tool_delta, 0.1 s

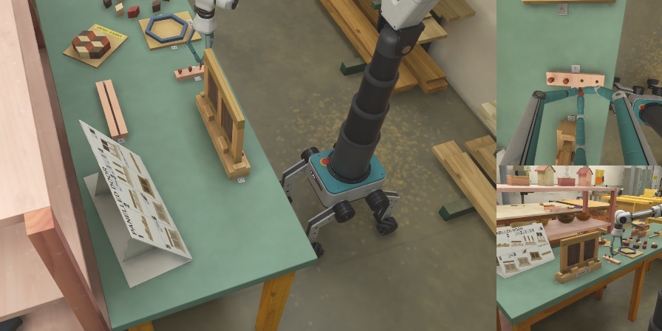R -97 1296 1434, -9 100 -3, 99 9 -11, 8, tips 0 -7 200, 11 8 202, -8 8 200. Base. Camera 1374, 5 80 59, 100 -6 0

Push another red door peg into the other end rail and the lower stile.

R485513495520493492492t500516494i487491495m515488493 B500500500
